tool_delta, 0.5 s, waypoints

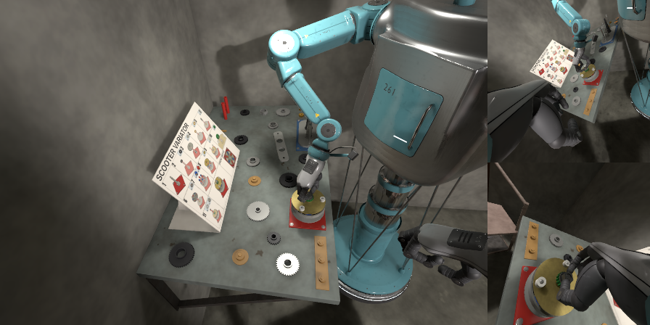R 129 658 508, 0 100 -1, -73 -1 -68, 7, tips 18 30 107, 19 60 109, 6 45 63. L 268 473 194, 0 100 0, 71 0 -70, 14, tips 17 -27 106, 17 -68 108, 6 -44 74. Base. Camera 757, -8 69 72, 99 12 0

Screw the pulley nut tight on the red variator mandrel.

R500498501500499614493t500508496i501492495m500500501 L500500500500500500501t499500500i500500500m500500500 B500500500
